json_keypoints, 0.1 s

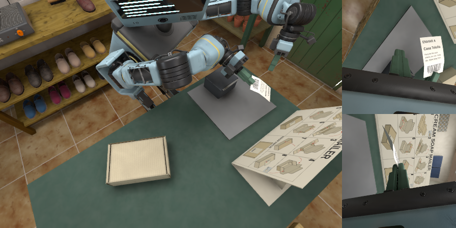R 575 -4 166, 93 -20 -31, 33 8 94, 0. L 622 128 154, 4 -35 -94, 10 -93 35, 0. Base. Camera 588 -552 734, -32 38 -87, 83 55 -7
{"right": {"points": [463.5, 20.2, 202.8, 572.0, -4.5, 156.6, 578.5, -2.9, 175.5]}, "left": {"points": [616.6, 169.8, 266.2, 622.9, 118.5, 157.4, 620.9, 137.1, 150.4]}, "base": [0.0, 0.0, 0.000]}

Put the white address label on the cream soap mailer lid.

{"right": {"points": [465.4, 33.2, 201.7, 570.1, -4.2, 155.3, 576.9, -3.4, 174.6]}, "left": {"points": [619.5, 172.1, 258.7, 627.5, 113.2, 153.9, 625.2, 131.2, 145.5]}, "base": [0.0, -0.1, 0.000]}
